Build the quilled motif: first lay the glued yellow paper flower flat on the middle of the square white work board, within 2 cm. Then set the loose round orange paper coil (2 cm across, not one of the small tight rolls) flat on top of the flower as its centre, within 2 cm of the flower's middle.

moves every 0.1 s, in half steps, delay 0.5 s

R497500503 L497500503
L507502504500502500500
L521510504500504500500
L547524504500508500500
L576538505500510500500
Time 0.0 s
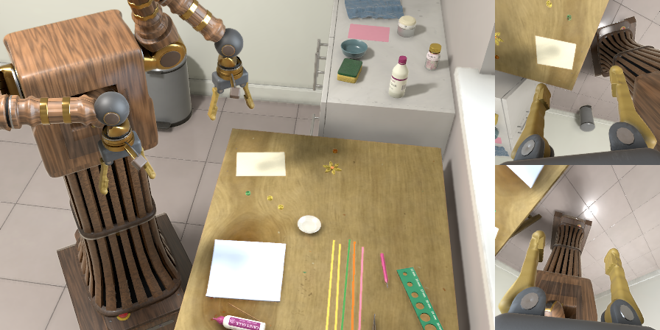C543 R426749498500600500410500456100e350689497 L484758576499600500410499457100e426654586

L601552506499512499500
L616560507499512499473
L625564507500514497500e656556460
L627566507500514497500e648568460
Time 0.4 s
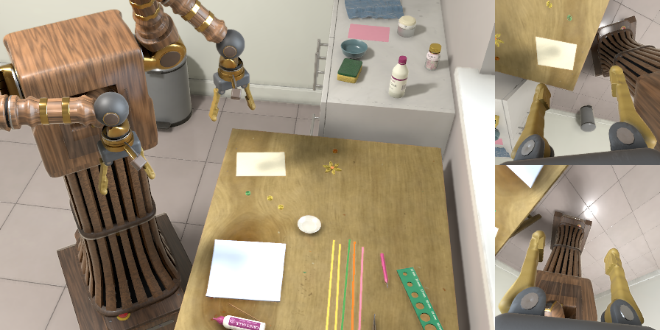C543 R426749498500600500410500456100e349689497 L486760576499600501409499458100e427653585

L630568507500516497500e640578465
L630568507500516497496e633586473
L630568507500516497500e623594477
L627566507500514497500e614600480
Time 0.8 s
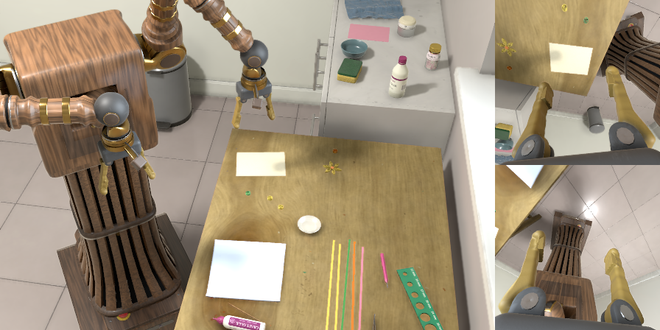C543 R426750498500600500410500456100e349689497 L502768576498600500407498464081e448655584

L626568505497514497500e609608483
L625570507497514497500
L615572505497512497500
L598570506500512497500
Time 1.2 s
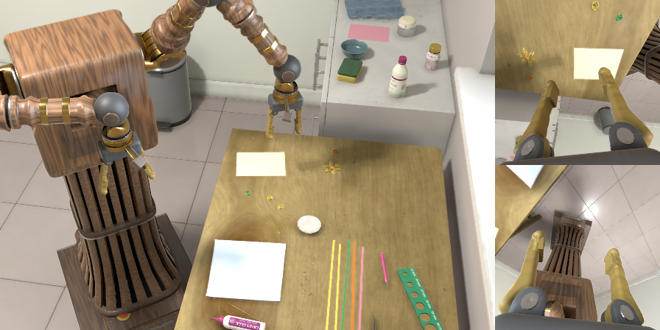C543 R426750498500600500410500456100e349689497 L523780577498600501404499473069e471664582

L572560503500510497500
L545542502
L523524503
L509510503
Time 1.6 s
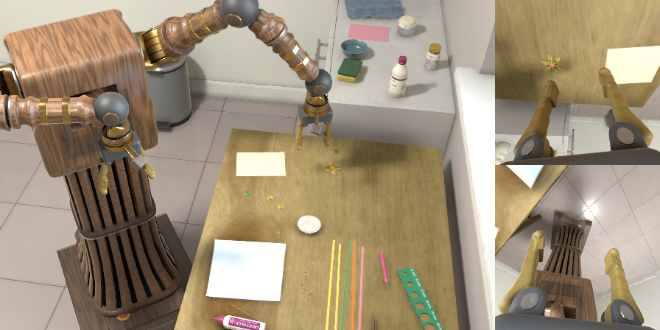C543 R426749498500600500410500456100e349689497 L545791577499600500402499481069e489679583

hold
hold
L499498501
hold
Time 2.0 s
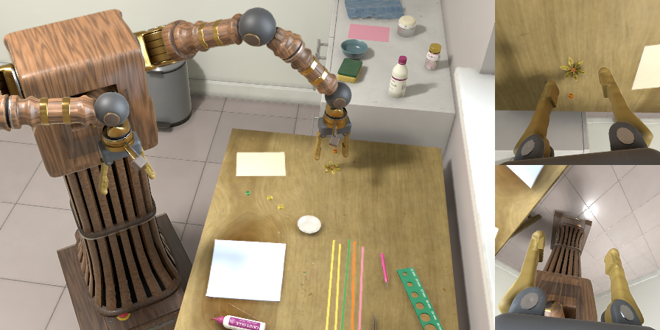C543 R426749498500600500410500456100e349689497 L556801578499600501401499485069e500693584

hold
hold
hold
hold
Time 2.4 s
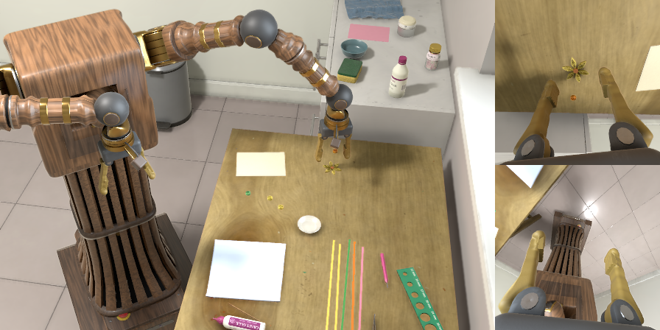C543 R426749498500600500410500456100e349689497 L557802578500600500401500486069e501694584

L497496506
L497494506
hold
hold
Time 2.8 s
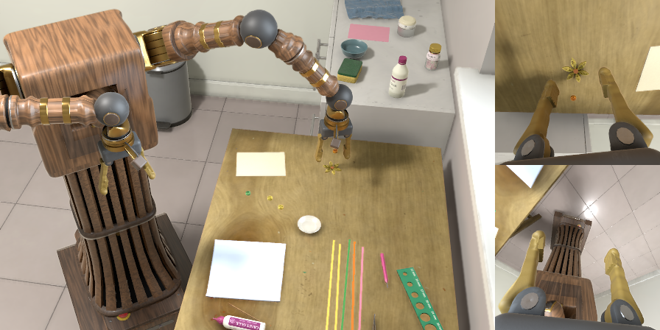C543 R426750498500600500410500456100e349689497 L557802578500600500401500486069e501694584

hold
L497500503
L500512503
L501528501
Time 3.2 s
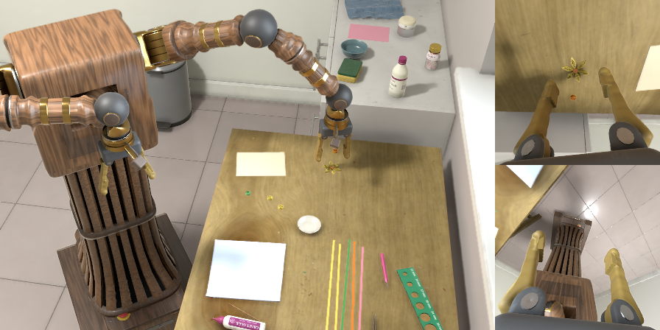C543 R426750498500600500410500456100e349689497 L557802578500600500401500486069e501694584

L503546503
L503556503
L500550503499500499500
L500534503
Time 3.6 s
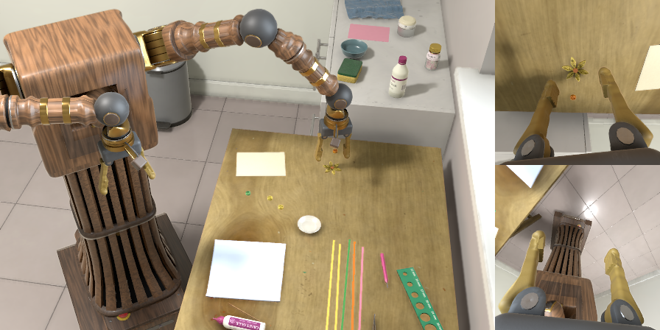C543 R426749498500600500410500456100e349689497 L557802578500600500401500486069e501694584

L497518503
hold
hold
hold
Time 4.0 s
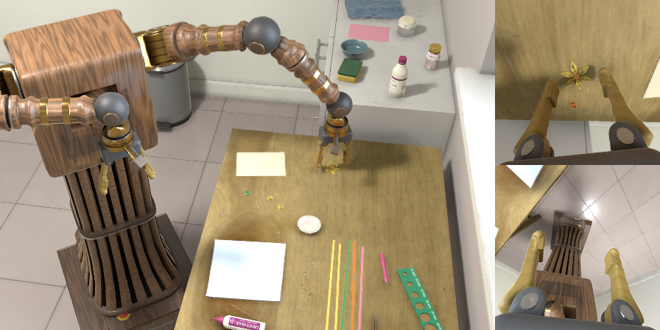C543 R426749498500600500410500456100e349689497 L558810578499600500401500486069e503699584

L497498503
L497496503500500500490
L497496503500500500490
L499496501500500500475
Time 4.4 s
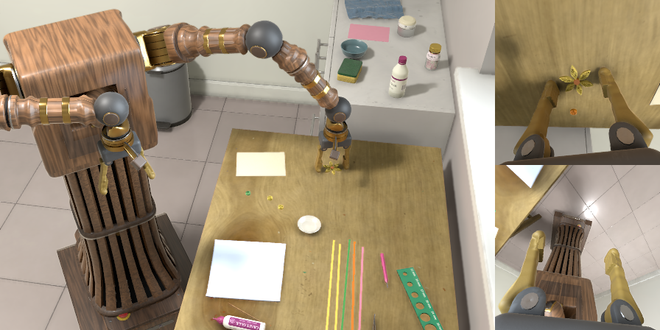C543 R426749498500600500410500456100e349689497 L558813578500600500401500486069e504702584

hold
hold
L499498504
L499496504
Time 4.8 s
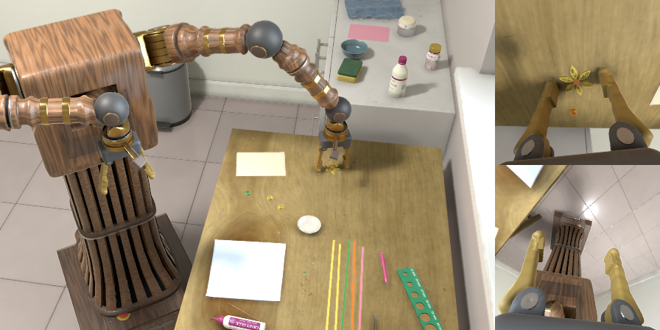C543 R426750498500600500410500456100e349689497 L558813578500600500401500486065e504702584

L497486503
L496474499
L486450486
L476434471
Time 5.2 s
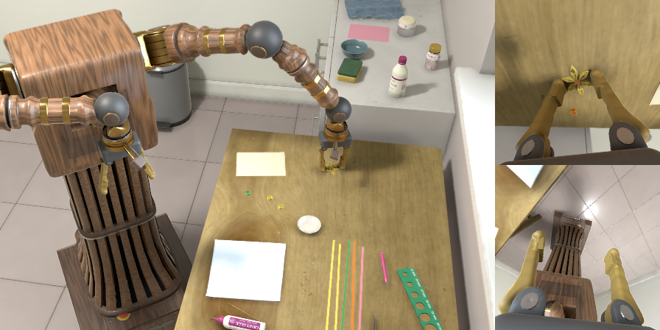C543 R426750498500600500410500456100e349689497 L558813577500600500401500486044e504702584

L454436441e451470438
L437452413500498500500e441482420
L424474395500494500500e435498406
L418488387500492500500
